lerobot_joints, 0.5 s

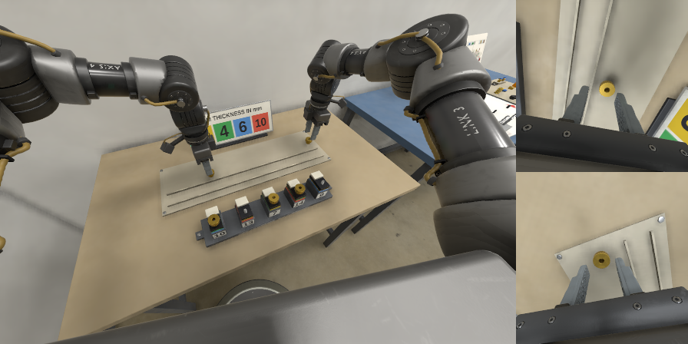R joints 108 20 -135 59 -64 34 -145, 662 -331 909, 0 0 -100, -100 -9 0, 42. L joints 109 10 -113 92 -70 18 96, 539 91 919, 0 0 -100, 97 24 0, 42. Torso joints 671. Base. Head -10 50. Camera 126 -14 1362, 63 -11 -77, -17 -99 0
{"right_j1.pos": 108.2, "right_j2.pos": 20.1, "right_j3.pos": -134.9, "right_j4.pos": 59.1, "right_j5.pos": -64.3, "right_j6.pos": 34.0, "right_j7.pos": -145.0, "right_grip.pos": 38, "left_j1.pos": 108.9, "left_j2.pos": 9.8, "left_j3.pos": -112.6, "left_j4.pos": 92.2, "left_j5.pos": -69.9, "left_j6.pos": 17.9, "left_j7.pos": 95.7, "left_grip.pos": 38, "t1.pos": 670.9, "forward.pos": 0.0, "left.pos": 0.0, "turn_left.pos": 0.0, "pan.pos": -9.9, "tilt.pos": 50.5}

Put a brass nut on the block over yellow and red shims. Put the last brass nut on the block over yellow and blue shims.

{"right_j1.pos": 107.6, "right_j2.pos": 19.9, "right_j3.pos": -135.2, "right_j4.pos": 58.7, "right_j5.pos": -63.8, "right_j6.pos": 34.0, "right_j7.pos": -145.4, "right_grip.pos": 38, "left_j1.pos": 106.6, "left_j2.pos": 9.6, "left_j3.pos": -112.4, "left_j4.pos": 90.0, "left_j5.pos": -70.4, "left_j6.pos": 16.4, "left_j7.pos": 102.3, "left_grip.pos": 38, "t1.pos": 670.9, "forward.pos": 0.0, "left.pos": 0.0, "turn_left.pos": 0.0, "pan.pos": -10.1, "tilt.pos": 50.5}
